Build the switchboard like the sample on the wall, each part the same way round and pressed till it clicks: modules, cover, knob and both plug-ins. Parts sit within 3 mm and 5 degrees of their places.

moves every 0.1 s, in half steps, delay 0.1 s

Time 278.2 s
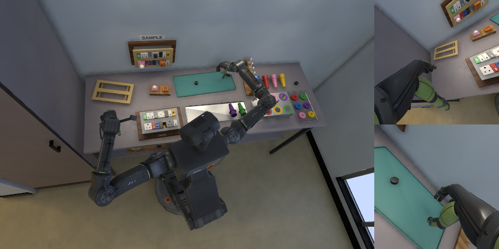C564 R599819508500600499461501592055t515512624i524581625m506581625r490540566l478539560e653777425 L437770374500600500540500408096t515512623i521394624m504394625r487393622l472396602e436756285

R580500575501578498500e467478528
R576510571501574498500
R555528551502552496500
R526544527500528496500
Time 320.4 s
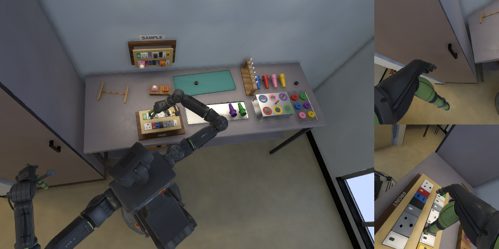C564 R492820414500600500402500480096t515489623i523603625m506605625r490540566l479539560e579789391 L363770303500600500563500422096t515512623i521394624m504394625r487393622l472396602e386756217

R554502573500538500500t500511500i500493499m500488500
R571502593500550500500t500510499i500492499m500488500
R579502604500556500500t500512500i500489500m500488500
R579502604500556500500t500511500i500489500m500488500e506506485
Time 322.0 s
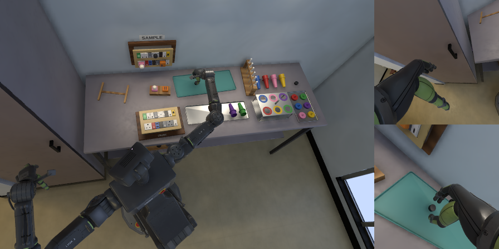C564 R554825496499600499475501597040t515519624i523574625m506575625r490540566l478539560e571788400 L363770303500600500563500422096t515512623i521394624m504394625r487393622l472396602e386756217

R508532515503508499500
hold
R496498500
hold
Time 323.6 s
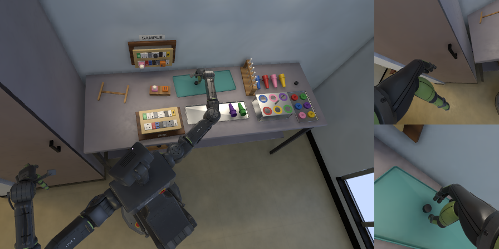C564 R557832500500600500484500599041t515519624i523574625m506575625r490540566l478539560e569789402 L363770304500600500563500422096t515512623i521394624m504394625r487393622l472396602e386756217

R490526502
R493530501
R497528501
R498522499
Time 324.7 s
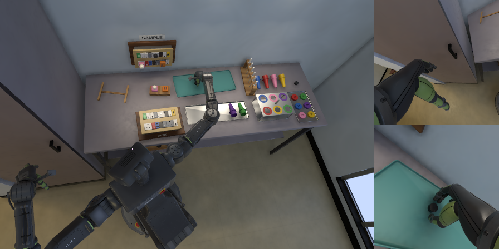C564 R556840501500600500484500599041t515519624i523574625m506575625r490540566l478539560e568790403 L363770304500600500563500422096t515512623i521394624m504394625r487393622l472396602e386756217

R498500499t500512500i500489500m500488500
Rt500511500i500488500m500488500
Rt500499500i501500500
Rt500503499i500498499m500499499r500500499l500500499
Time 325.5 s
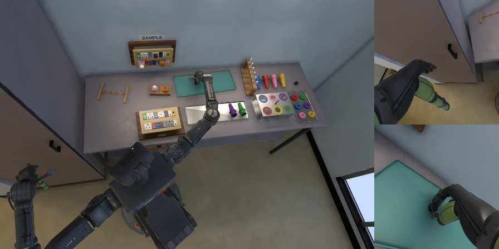C564 R556841501500600500484500599021t515529624i524566625m507563625r490540564l479539558e568790403 L363770304500600500563500422096t515512623i521394624m504394625r487393622l472396602e386756217

R496446495500496500500i499492498r500500497
R478432473500484500500r500500497l500500498
R455434447500470500500m500494498r500500497l500500498
R439450426500458500500t501514496l500501498
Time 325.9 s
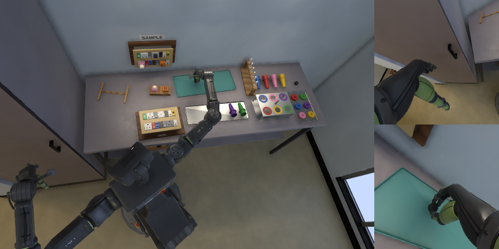C564 R553830497500600500476500597020t515529624i524565625m506563625r490540560l479540555e570789401 L363770304500600500563500422096t515512623i521394624m504394625r487393622l472396602e386756217

R428470413500450500500t501516496i498491498m500493498r500501497l500501498
R424480409500446500500t502518494i498490497m500492497l500501498
R422482408498446499500e526508466 Le500500500
R423482406498444499500i498489497r500501499l500501499
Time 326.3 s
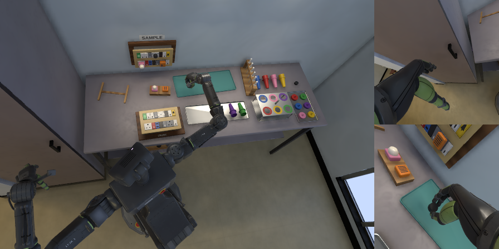C564 R538823479501600501443500582020t515529624i524566625m506563625r490541557l478541552e578788392 L363770303500600500563500422096t515512623i521394624m504394625r487393622l472396602e386756217

R422482408497444501500
R422484408497446501500
R422484408497446501500r499501499
R422482408497446501500
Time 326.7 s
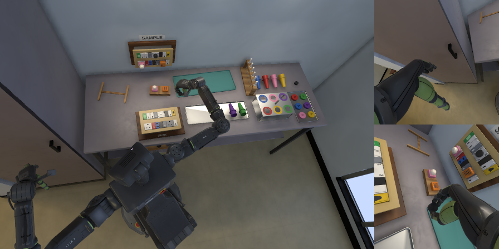C564 R524820461501600501418500557020t515530624i524566625m506563625r490542557l478542551e582789387 L363770303500600500563500422096t515512623i521394624m504394625r487393622l472396602e386756217

R420482407499444502500
R420482407499444502500
R422484408497446501500
R423490410498446499500
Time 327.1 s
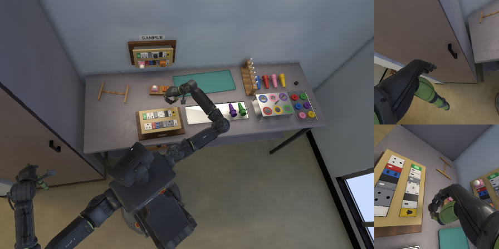C564 R506816438500600501401500515020t515529624i524566625m506563625r490542556l478542551e581789388 L363770303500600500563500422096t515512623i521394624m504394625r487393622l472396602e386756217

R428498418498450499500
R449520442497466501500
R474538471497484501500
R491530491497494501500
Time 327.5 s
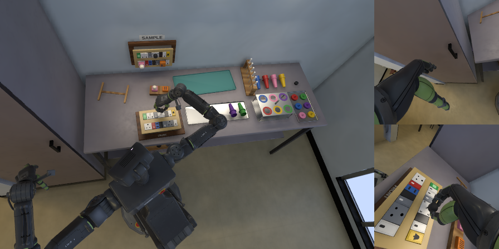C564 R494817424501600501401501486020t515530624i524566625m506563625r490542556l478542551e578788393 L363770303500600500563500422096t515512623i521394624m504394625r487393622l472396602e386756217

Rt501517495r500501500
hold
hold
hold
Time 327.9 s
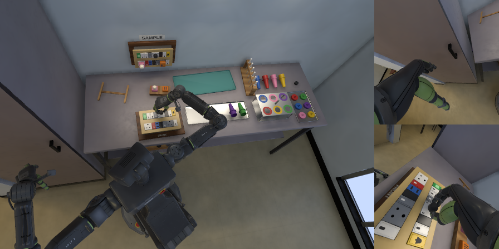C564 R493820423500600500401500483020t515529624i524565625m506563625r490543556l478542551e578788393 L363770303500600500563500422096t515512623i521394624m504394625r487393622l472396602e386756217

hold
R500500500
R501500503
hold
R499500502
hold
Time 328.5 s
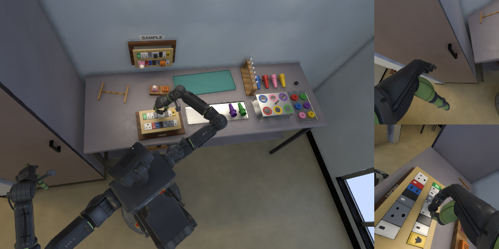C564 R493821423500600500401500483020t515529624i524565625m506563625r490543556l478542551e578788393 L363770303500600500563500422096t515512623i521394624m504394625r487393622l472396602e386756217

hold
R497502501
R496504503497500501500
R496506503
R497506501498500499500
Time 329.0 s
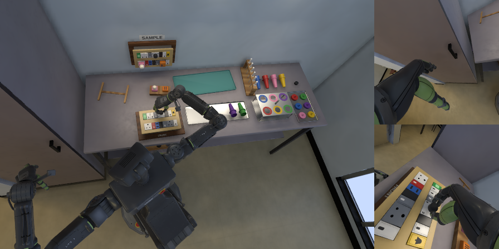C564 R493821423500600499401500483020t515529624i524565625m506563625r490543556l478542551e578788393 L363770303500600500563500422096t515512623i521394624m504394625r487393622l472396602e386756217

R497504501
hold
hold
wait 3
R501500503497500501500
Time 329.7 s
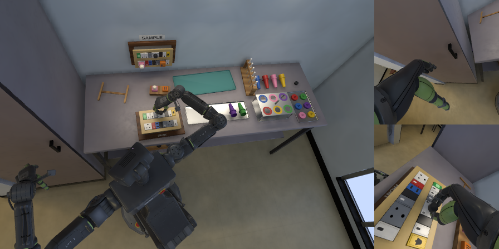C564 R493822423500600498401500483020t515529624i524565625m506563625r490543556l478542551e577788393 L363770303500600500563500422096t515512623i521394624m504394625r487393622l472396602e386756217

R501504503
R499508502
R500510500
R500512500
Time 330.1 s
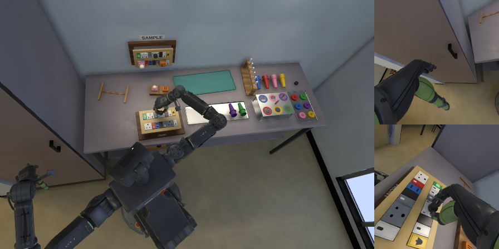C564 R493824424500600497401499483020t515529624i524565625m506563625r490543556l478542551e577788393 L363770303500600500563500422096t515512623i521394624m504394625r487393622l472396602e386756217

R500512500
R499512502
R499510502
R499506502
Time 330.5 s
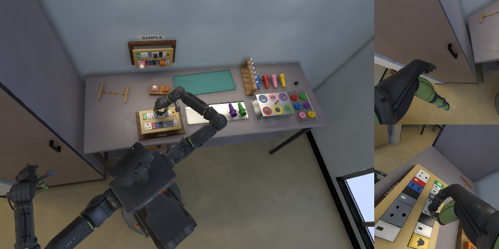C564 R493826423500600497401499483020t515529624i524565625m506562625r490543556l478542551e578788393 L363770303500600500563500422096t515512623i521394624m504394625r487393622l472396602e386756217

R499498502
hold
R499500502
hold
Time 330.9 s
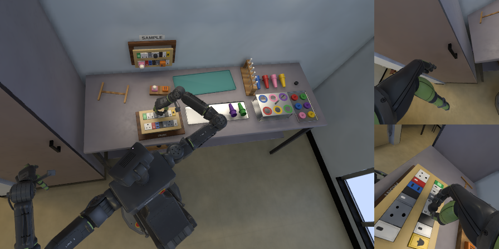C564 R493826424500600497401499483020t515529624i524565625m506562625r490543556l478542551e578788393 L363770303500600500563500422096t515512623i521394624m504394625r487393622l472396602e386756217

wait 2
Rt500511497i499493498m500496498
Rt500502500i500499500m500499500
Rt500498500i500502500m500502500
Rt500496500i500504500m500504500
Rt500494500i500506500m500508500r500499501l500499501
Ri500505500m500508500r500500503l500500503
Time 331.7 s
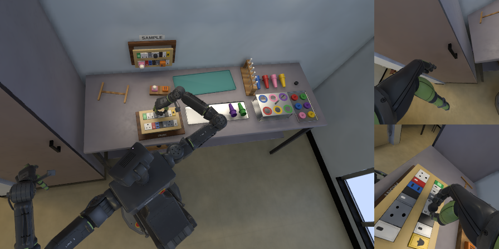C564 R493826424500600497401500483025t515527624i524568625m506565625r490543556l478542551e578788393 L363770303500600500563500422096t515512623i521394624m504394625r487393622l472396602e386756217

Ri500502500m500505500r500499504l500499504
Rm500501500r500497504l501497504
Rr500498504l501498504
Rr500498504l501499503
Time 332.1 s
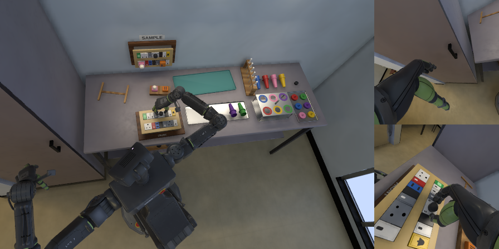C564 R493826424500600497401500483035t514522624i524572626m506572625r490541560l478540555e578788393 L363770303500600500563500422096t515512623i521394624m504394625r487393622l472396602e386756217

R498496499r500500502
R498486499r500500502l500500502
R500480500r500500502
R499480502r500500502
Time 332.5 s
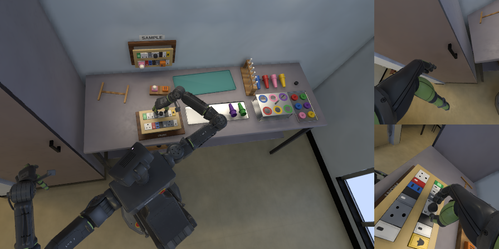C564 R493825423500600497401499483035t514522624i524572626m506572625r490540564l478539558e578788393 L363770303500600500563500422096t515512623i521394624m504394625r487393622l472396602e386756217

R499484502
Rl501500500
hold
hold
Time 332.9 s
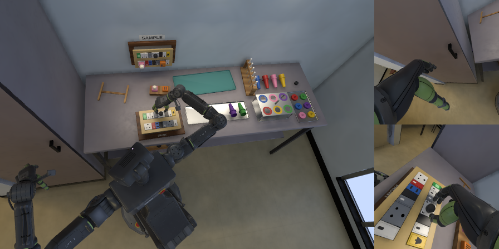C564 R493822424500600497401499483035t514522624i524572626m506572625r490540566l478539560e577788393 L363770303500600500563500422096t515512623i521394624m504394625r487393622l472396602e386756217

R498500499t501505500i500495500m500495500
R496500498503500499500
R496498498504500500500i500494500m500495500
R498498499t500504500i500494500m500495500
Ri500494500m500495500
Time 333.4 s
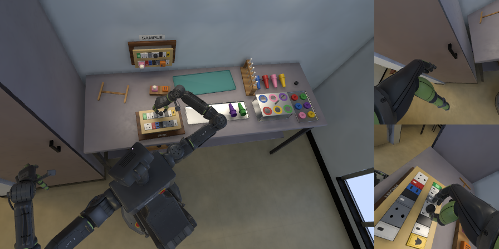C564 R493822423500600499401500483026t515526624i524567626m506567625r490540566l479539559e577788393 L363770303500600500563500422096t515512623i521394624m504394625r487393622l472396602e386756217

Rt500504500i500494500m500495500
Rt500504500i500494500m500495500
Rt500504500i500494500m500495500
Rt500504500i500494500m500495500
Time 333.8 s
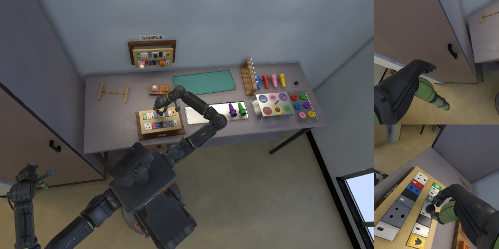C564 R493822423500600499401500483014t515530624i524559626m506561625r490540566l479539559e578788393 L363770303500600500563500422096t515512623i521394624m504394625r487393622l472396602e386756217

Rt500504500i500494500m500495500
Rt500504500i500495500m500495500
R499504502t500504500m500495500
R499508502t500504500
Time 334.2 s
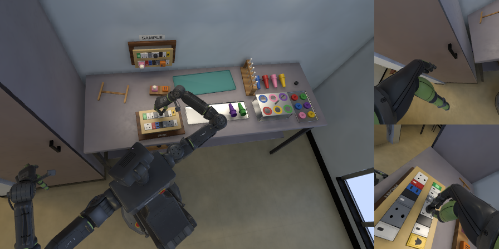C564 R493822423500600499401500483004t515535624i524553626m506555626r490540566l479539559e578788393 L363770303500600500563500422096t515512623i521394624m504394625r487393622l472396602e386756217

R498510499t499505500
R498512499t499505500
R500514500t500501500m500499500
R500518500t501505498i499497498m500497498r500501499l500500499
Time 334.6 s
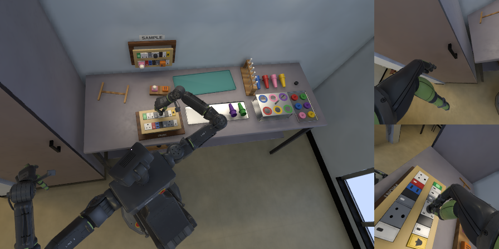C564 R493823423499600499401499483000t515540624i524551626m506551625r490540566l479539559e578788393 L363770303500600500563500422096t515512623i521394624m504394625r487393622l472396602e386756217

R499524502t501507497i499496498m500496498r500501498l500500498
R501526503t501511496i498495498m500495498r500500497l501500497
R501530503r500500497
R501536503r500500497l501501497
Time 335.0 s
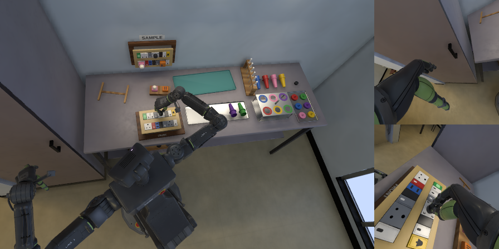C564 R492823423499600500401499484000t515541624i524550625m506549625r490540564l479539558e578788393 L363770303500600500563500422096t515512623i521394624m504394625r487393622l472396602e386756217

R499502506498500499500r500500497
R500502504r500500497l500500498
Rr500500497l500500498
Rl500500498
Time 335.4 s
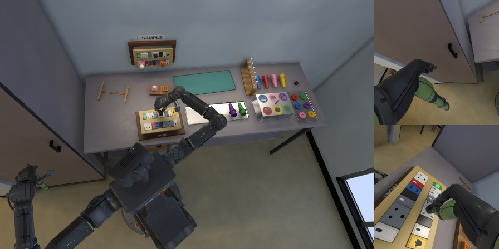C564 R492823423500600499401499484000t515542624i523549625m506549625r490540560l479540554e578788393 L363770303501600500563500422096t515512623i521394624m504394625r487393622l472396602e386756217

Rr500501498l500501498
Rr500501498
R500498500i499496498m499496498
R499474502499500497500t501500499i501504500m500505500r500500501l500500501
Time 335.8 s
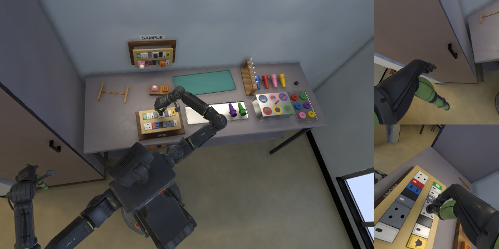C564 R492823423499600499401499484000t515542624i523549625m506549625r490541557l479541552e578788393 L363770303500600500563500422096t515512623i521394624m504394625r487393622l472396602e386756217

R497448510t500483501i502520502m501521501r500501504l500499503
R488452550500502500500t500471501i501528501m500530501r500499505l501498507
R477474592500506500500t500473501i500524500m500526500l500499505
R470496618501508498500i499515499r500500502l500500504
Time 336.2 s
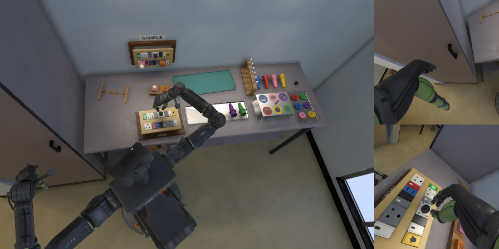C564 R492816428500600499401500484025t515527625i525567627m507568626r490541561l479539555e574788397 L363770303500600500563500422096t515512623i521394624m504394625r487393622l472396602e386756217

R469508626501508498500r500500502l500500502
R470512627503508499500m500501500
R470512622503508499500r500500502e417494552
R471516620503508499500r500500502e410490548
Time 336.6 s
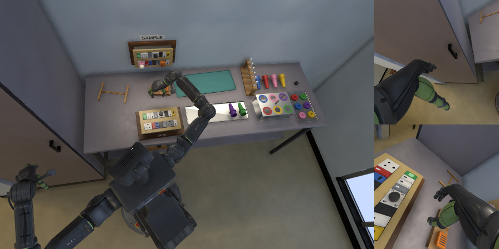C564 R485816454500600499401500490055t515512624i524582626m506582625r490540564l479539559e559787410 L363770304500600500563500422096t515512623i521394624m504394625r487393622l472396602e386756217

R473522612503508499500
R483538577
R491546538503502499500
R499532515
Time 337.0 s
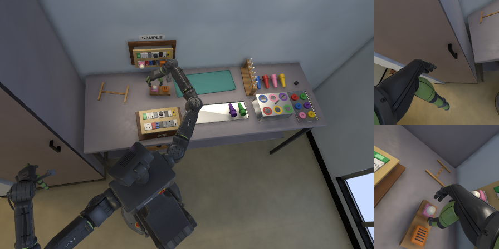C564 R480822476501600499400501495055t515512624i524582626m506582625r490540566l479539560e540787419 L363770304500600500563500422096t515512623i521394624m504394625r487393622l472396602e386756217

hold
hold
R501498498
hold
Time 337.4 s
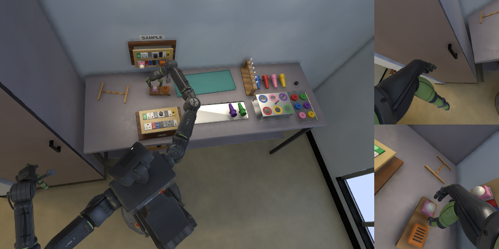C564 R480826478501600500400501495055t515512624i524582626m506582625r490540566l479539560e539788419 L363770304500600500563500422096t515512623i521394624m504394625r487393622l472396602e386756217

hold
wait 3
R502496496
hold
hold
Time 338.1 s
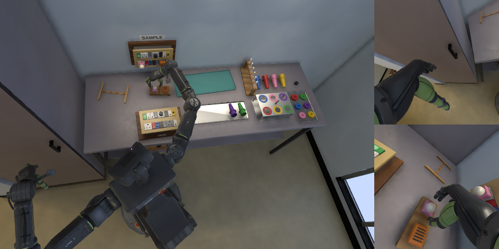C564 R480826478501600500400501495055t515512624i524582626m506582625r490540566l479539560e539788419 L363770304500600500563500422096t515512623i521394624m504394625r487393622l472396602e386756217

hold
R496512500
R493524501501500503500
R494532499
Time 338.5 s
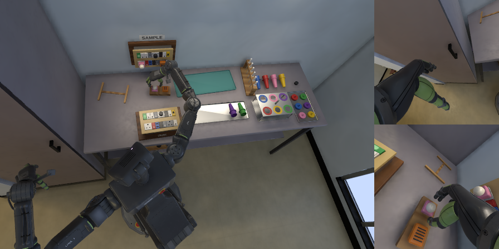C564 R480827478501600500400501495055t515512624i524582626m506582625r490540566l479539560e540789419 L363770304500600500563500422096t515512623i521394624m504394625r487393622l472396602e386756217

R498532499
R501526498
R501516498
hold
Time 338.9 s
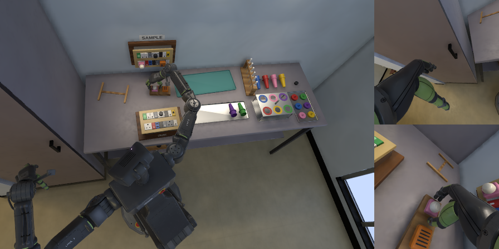C564 R479833478500600500400500495055t515512624i524582626m506582625r490540566l479539560e540792419 L363770304500600500563500422096t515512623i521394624m504394625r487393622l472396602e386756217

R500500500
hold
hold
hold
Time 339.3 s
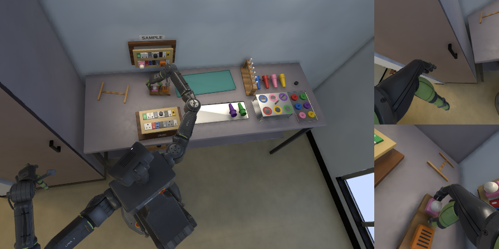C564 R479835478500600500400500495055t515512624i524582626m506582625r490540566l479539560e540792419 L363770304500600500563500422096t515512623i521394624m504394625r487393622l472396602e386756217

R498500499t500512500i500489500m500488500
hold
Rt500512500i500487500m500488500
Rt500507499i499495499m500496499
Rt502526493i498487496m499488495r500500498l500501498
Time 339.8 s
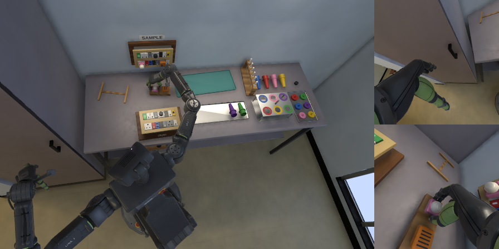C564 R479835478500600500400500495040t515518625i524573626m507573626r490540566l479539560e540792419 L363770304500600500563500422096t515512623i521394624m504394625r487393622l472396602e386756217

Rt505543483i497479493m499481491r500500497l501500497
Rt506547479i498476492m499478490l501500497
R501494498t505548478i498473491m499476490r500500497l501501497
R501474498r500500497l501500498
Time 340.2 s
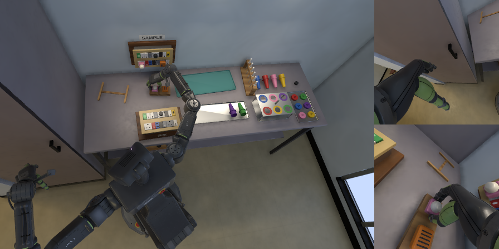C564 R479835478500600500400500495038t515520624i523573626m506573625r491540563l479539557e540792419 L363770304500600500563500422096t515512623i521394624m504394625r487393622l472396602e386756217

R502450496l500500498
R502426488r499500497l500500498
R500414473e513468496
R501432442r500501497l500501498e544474485
